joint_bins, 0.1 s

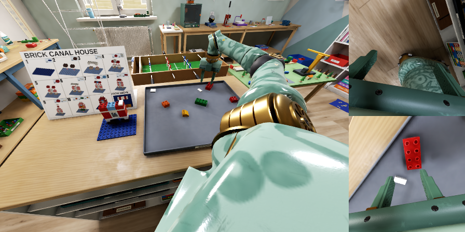R joints 141 96 -119 64 -133 116 15, 351 -723 865, 1 2 -100, -99 -10 -1, 50. L joints 30 44 -39 122 87 -123 93, 396 239 666, 0 0 -100, 0 -100 0, 110. Torso joints 195. Base. Head -58 46. Camera 175 -69 1228, 37 -59 -72, -85 -53 0

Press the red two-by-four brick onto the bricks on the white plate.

125 125 122 117 138 119 127 116 128 128 128 128 128 128 128 255 128 128 128 128 128 128
